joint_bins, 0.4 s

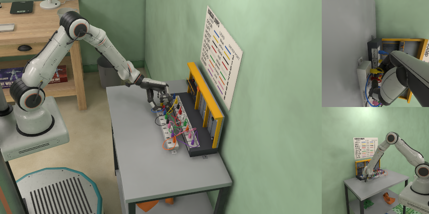R joints -12 40 108 94 -57 -83, 698 -77 840, 2 -77 -63, 100 -1 4, 0, tips 24 51 154, 26 78 156, 9 61 97, -14 57 87, -30 57 78. Torso joints 510. Base. Camera 19 -1265 2033, 37 66 -65, 89 -45 4

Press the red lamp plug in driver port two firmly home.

129 129 135 114 125 153 0 128 128 128 128 128 128 128 128 124 128 129 124 127 129 125 128 128 128 128
